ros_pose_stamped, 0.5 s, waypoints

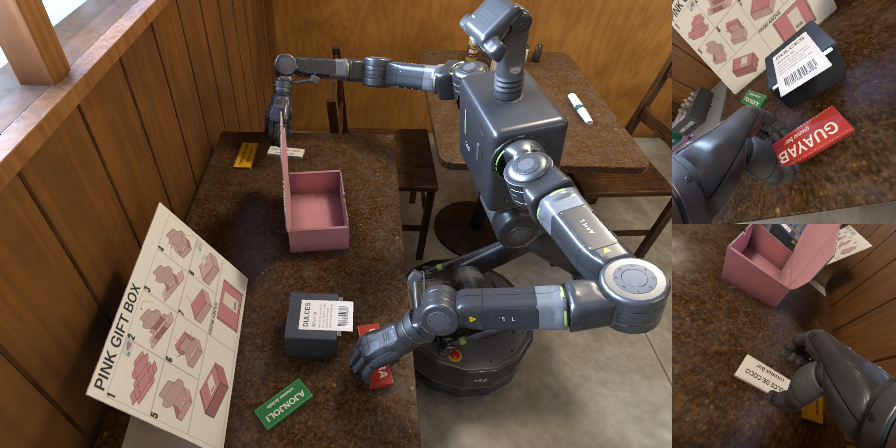R 611 -317 65, 1 2 -100, 25 97 2, 59, tips 15 10 124, 21 84 125, 4 84 125, -13 84 121, -28 86 109. L 425 481 20, 1 0 -100, -100 -4 -1, 45, tips 15 -13 124, 21 -73 125, 4 -73 125, -13 -73 121, -27 -70 109. Base. Camera 544 960 899, -5 -72 -70, -100 8 0
right_pose: {position: {x: 0.6111, y: -0.3171, z: 0.0653}, orientation: {x: 0.127, y: 0.992, z: 0.008, w: 0.001}}
right_gripper: {position: 0.0587}
right_thumb: {thumb_x: 0.0150, thumb_y: 0.0101, thumb_z: 0.1242}
right_index: {index_x: 0.0213, index_y: 0.0838, index_z: 0.1254}
right_middle: {middle_x: 0.0039, middle_y: 0.0838, middle_z: 0.1252}
right_ring: {ring_x: -0.0128, ring_y: 0.0842, ring_z: 0.1215}
right_little: {little_x: -0.0276, little_y: 0.0865, little_z: 0.1095}
left_pose: {position: {x: 0.4247, y: 0.4811, z: 0.0199}, orientation: {x: -0.721, y: 0.693, z: -0.003, w: 0.002}}
left_gripper: {position: 0.0450}
left_thumb: {thumb_x: 0.0149, thumb_y: -0.0134, thumb_z: 0.1243}
left_index: {index_x: 0.0212, index_y: -0.0734, index_z: 0.1251}
left_middle: {middle_x: 0.0039, middle_y: -0.0734, middle_z: 0.1251}
left_ring: {ring_x: -0.0127, ring_y: -0.0731, ring_z: 0.1214}
left_little: {little_x: -0.0270, little_y: -0.0703, little_z: 0.1090}
base: {forward: 0.0000, left: 0.0000, turn_left: 0.000}

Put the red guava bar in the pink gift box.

right_pose: {position: {x: 0.6109, y: -0.3169, z: 0.0659}, orientation: {x: 0.126, y: 0.992, z: 0.011, w: 0.001}}
right_gripper: {position: 0.0588}
right_thumb: {thumb_x: 0.0152, thumb_y: 0.0101, thumb_z: 0.1242}
right_index: {index_x: 0.0213, index_y: 0.0840, index_z: 0.1254}
right_middle: {middle_x: 0.0039, middle_y: 0.0840, middle_z: 0.1253}
right_ring: {ring_x: -0.0127, ring_y: 0.0844, ring_z: 0.1215}
right_little: {little_x: -0.0276, little_y: 0.0864, little_z: 0.1095}
left_pose: {position: {x: 0.4101, y: 0.4307, z: 0.1168}, orientation: {x: -0.721, y: 0.693, z: -0.005, w: 0.005}}
left_gripper: {position: 0.0305}
left_thumb: {thumb_x: 0.0157, thumb_y: -0.0322, thumb_z: 0.1218}
left_index: {index_x: 0.0210, index_y: -0.0650, index_z: 0.1240}
left_middle: {middle_x: 0.0040, middle_y: -0.0695, middle_z: 0.1243}
left_ring: {ring_x: -0.0126, ring_y: -0.0701, ring_z: 0.1210}
left_little: {little_x: -0.0270, little_y: -0.0710, little_z: 0.1090}
base: {forward: 0.0001, left: 0.0001, turn_left: 0.000}
